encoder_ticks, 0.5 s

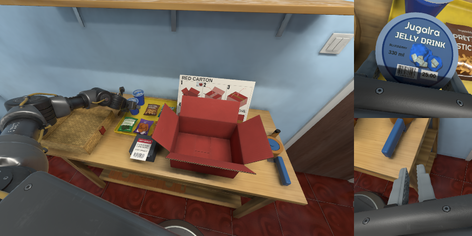R joints 39 100 -77 112 -4 16 -111, 422 -507 143, 63 46 -62, 59 -81 0, 14. L joints 64 60 -84 78 -30 -23 -78, 667 531 61, 66 10 -74, 15 -99 0, 72. Torso joints 756. Base. Head 20 46. Camera 126 27 653, 66 23 -72, 34 -94 0
2487,3182,1167,3318,2005,2226,786,14,2781,2734,1093,2936,1707,1790,1165,72,756,0,0,2048,2271,2570

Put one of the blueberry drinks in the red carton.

2487,3182,1166,3317,2006,2227,786,14,2847,2765,1126,2993,1596,1777,1201,66,756,0,0,2048,2270,2569
